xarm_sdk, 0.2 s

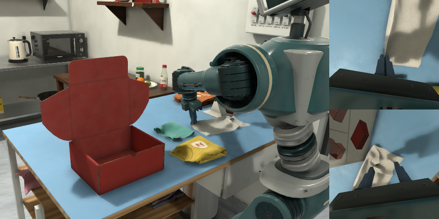R 443 -331 72, 0 0 -100, -83 -56 0, 56. L 532 -117 29, -4 -24 -97, -98 18 -1, 2. Base. Camera -428 869 570, 72 -60 -33, -63 -78 3
right.set_servo_cartesian([443.0, -331.1, 72.4, -179.8, -0.1, -56.0])
right.set_gripper_position(433)
left.set_servo_cartesian([531.9, -117.1, 29.5, -179.7, -14.3, -100.5])
left.set_gripper_position(16)
base.move(0.0, 0.0, 0.0)

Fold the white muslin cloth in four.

right.set_servo_cartesian([447.0, -330.1, 68.8, -179.8, -0.1, -64.5])
left.set_servo_cartesian([531.9, -117.2, 29.5, -179.7, -14.3, -100.5])
left.set_gripper_position(0)
base.move(-0.1, 0.0, 0.0)
